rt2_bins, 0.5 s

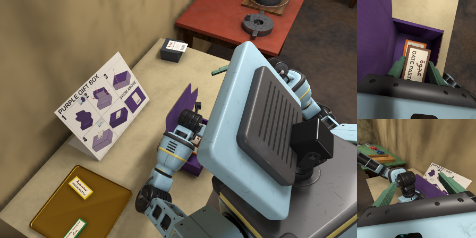R 473 -90 401, 20 97 -14, 92 -14 37, 110. L 503 -30 124, 20 -35 -91, -86 -51 1, 58. Base. Camera -29 380 1107, 52 -30 -80, -51 -86 0

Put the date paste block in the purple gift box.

0 128 128 128 128 128 128 0 137 119 116 128 128 129 129 128 128 128
